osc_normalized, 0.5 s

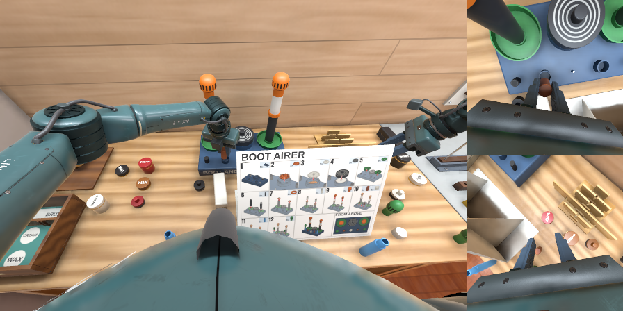R 473 -503 183, 25 39 -89, 85 -53 0, 40. L 562 3 115, 19 -7 -98, -39 -92 -1, 23. Base. Head -3 49. Camera 107 -5 616, 65 -4 -76, -6 -100 0

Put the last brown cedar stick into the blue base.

[-0.338, 0.005, -0.553, -0.122, 0.079, -0.032, 0.28, 0.000, 0.000, 0.000, 0.000, 0.000, 0.000, 0.68, 0.000, 0.000, 0.000, 0.000, 0.000]
